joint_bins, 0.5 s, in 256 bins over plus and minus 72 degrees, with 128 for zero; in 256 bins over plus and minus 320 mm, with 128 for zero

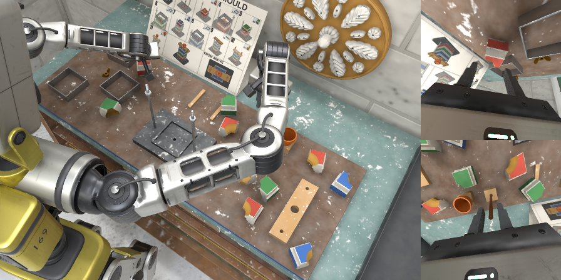R joints 100 55 -103 68 -83 88 -152, 517 -415 999, -1 0 -100, 27 96 0, 28. L joints 100 -5 -125 59 -100 66 -82, 623 31 951, 52 27 -81, -45 89 0, 58. Torso joints 435. Base. Camera -193 -488 1893, 51 18 -84, 33 -94 0

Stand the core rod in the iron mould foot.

128 128 128 127 128 128 128 1 128 128 128 128 128 128 128 135 128 128 128 128
